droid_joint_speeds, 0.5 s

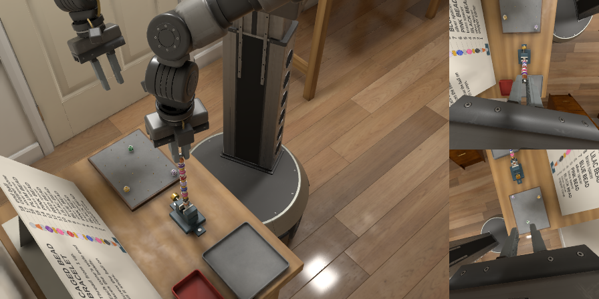R joints 105 41 -110 136 -54 -11 -61, 424 -159 244, 19 36 -91, 88 -47 0, 25. L joints 116 4 -130 90 -51 26 -134, 556 87 252, 0 -1 -100, -77 64 0, 10. Torso joints 830. Base. Camera 1090 430 1045, -57 -26 -78, -41 91 0

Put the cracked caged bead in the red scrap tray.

[0.00, 0.00, 0.00, 0.00, 0.00, 0.00, 0.00, 0.77, 0.02, -0.02, -0.05, -0.01, 0.05, 0.04, -0.32, 0.78, 0.000, 0.000, 0.000, 0.000]
